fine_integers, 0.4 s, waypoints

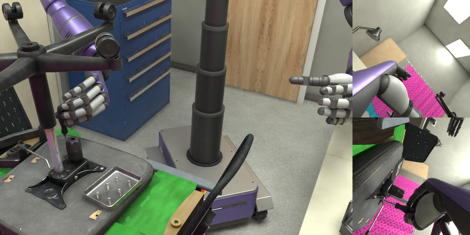R 435 -720 904, 51 -84 -18, 86 50 12, 27, tips 26 55 217, 37 106 219, 8 110 219, -21 105 212, -48 107 191. L 754 12 1081, -18 -98 10, -96 15 -24, 168, tips 26 18 216, 37 -182 218, 7 -183 219, -22 -184 213, -49 -181 180. Camera 1647 -705 1605, -81 26 -52, 29 96 2
43543,-72024,90382,9717,15094,-6548,2664,2587,5476,21732,3705,10556,21914,757,10964,21907,-2137,10540,21197,-4830,10658,19088,75353,1187,108072,8721,-13583,13004,16800,2627,1847,21621,3685,-18233,21832,697,-18292,21926,-2193,-18398,21274,-4911,-18074,18002

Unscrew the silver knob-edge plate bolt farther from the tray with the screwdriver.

43258,-72320,90032,7262,16220,-4522,1157,2975,8273,20932,3598,8698,21242,792,10394,21708,-2152,10208,21083,-4845,10734,19092,75399,1213,108048,8739,-13584,13011,16800,2627,1847,21621,3685,-18233,21832,697,-18292,21925,-2193,-18398,21274,-4911,-18074,18002
